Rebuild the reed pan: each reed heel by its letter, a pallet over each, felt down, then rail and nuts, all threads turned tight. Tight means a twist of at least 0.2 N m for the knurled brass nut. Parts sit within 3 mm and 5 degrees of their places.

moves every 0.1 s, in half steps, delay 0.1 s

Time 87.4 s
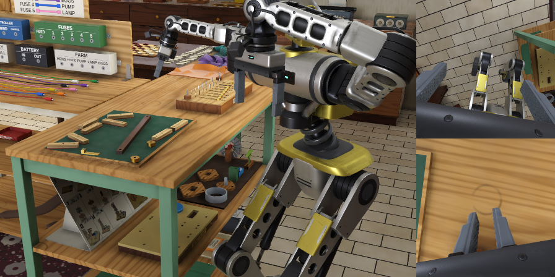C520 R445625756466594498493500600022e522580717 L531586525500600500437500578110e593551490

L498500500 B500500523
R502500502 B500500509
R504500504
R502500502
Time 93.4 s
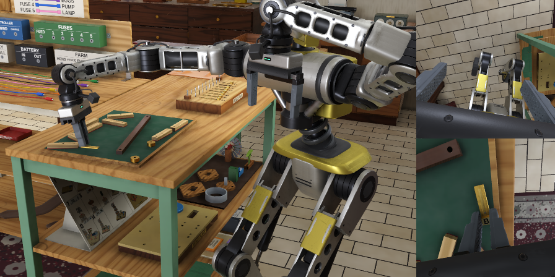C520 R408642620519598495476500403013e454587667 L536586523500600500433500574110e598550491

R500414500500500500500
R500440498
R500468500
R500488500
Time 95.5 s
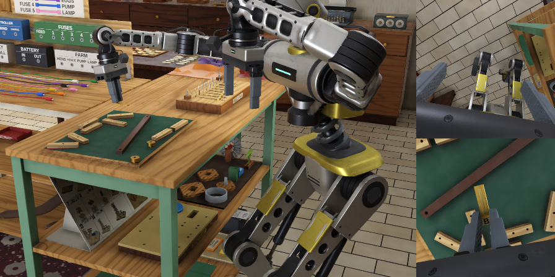C520 R429625675517598490447500415013e484582702 L520586543500600500459500591110e570550493

R498500496 B494500485
R496500494 L500500496
hold
L500500500
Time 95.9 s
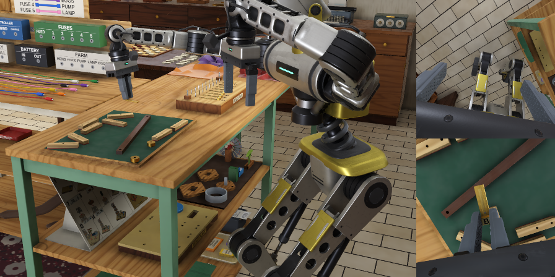C520 R433625681517598489444500417013e492582709 L519586546500600500463500593110e566550495

hold
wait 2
R504500504500504500500
R510500512500508500500
R525500527500522500500
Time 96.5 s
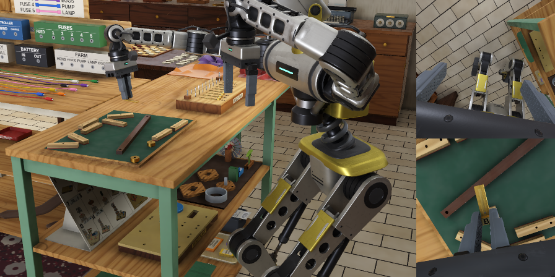C520 R434625682516598489442500419013e493582710 L519586546500600500463500593110e566550495

R539500545500538500500
R560500570500556500500
R575498588500568500500
R583498596498576500500
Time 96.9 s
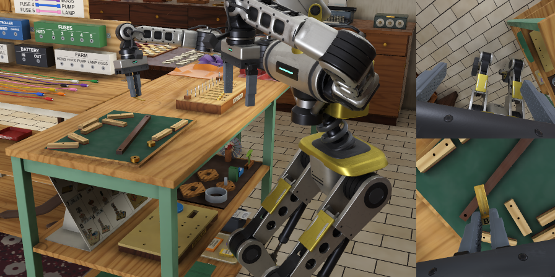C520 R442625691512598485423500436013e503582720 L519586546500600500463500593110e566550495

R585500598498578500500
R585500602500580498500
R585498602500580498500e621496532
R585498602500580500500
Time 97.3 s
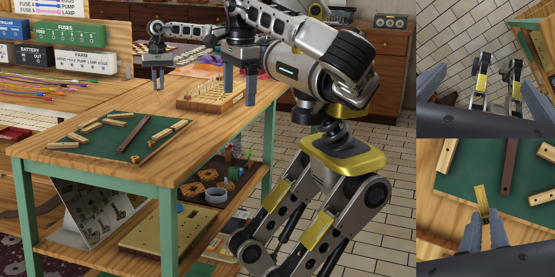C520 R462625715501598481400500497013e536580734 L519586546500600500463500593110e566550495

R585500604500580500500
R585500604500580498500
R585500604500580498500e594500493
R587500605500578500500
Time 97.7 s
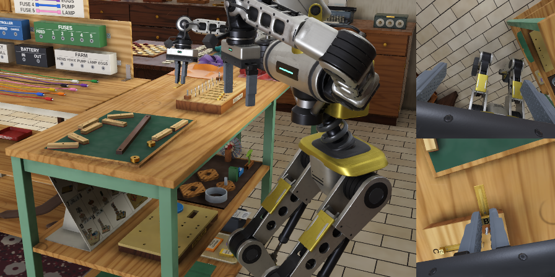C520 R481625737490598483416500554013e559579735 L519586546500600500463500593110e566550495

R587500605500578500500
R587500605502580500500
R585500606502580500500e553494482
R587502607500580500500e542500485
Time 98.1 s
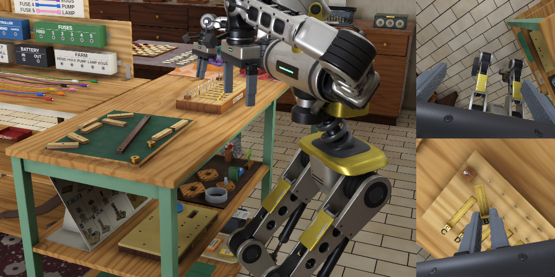C520 R497625757482598491454500589013e572578732 L519586546500600500463500593110e566550495

R587504605500578500500e530502489
R583518600502574498500
R577532592502568498500
R560540572502554500500
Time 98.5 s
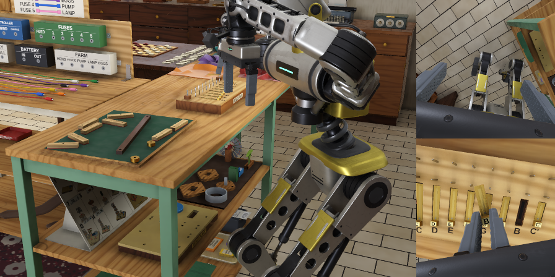C520 R516627780480598502510500599013e579578729 L519586546500600500463500593110e566550495

R544542551502538500500
R523532527500520500500
R506518510500508500500
R500506502
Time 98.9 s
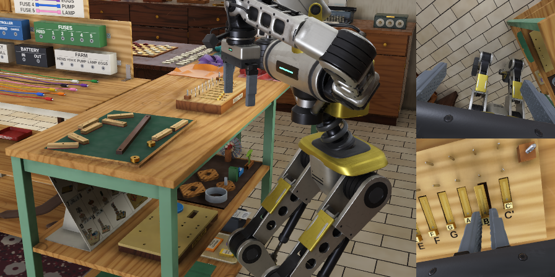C520 R526635791481598508540500592013e579581729 L519586546500600500463500593110e566550495

hold
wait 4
R498500498
hold
hold
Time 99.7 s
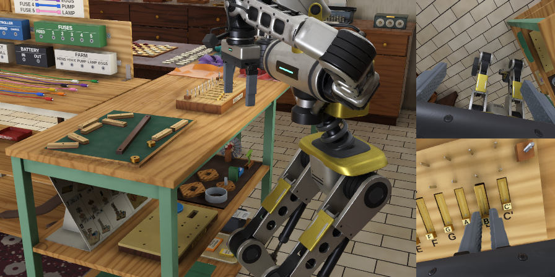C520 R526636791482598508541500591013e579581729 L519586546500600500463500593110e566550495

hold
R500504500
R500510500
R498518502
R498520502
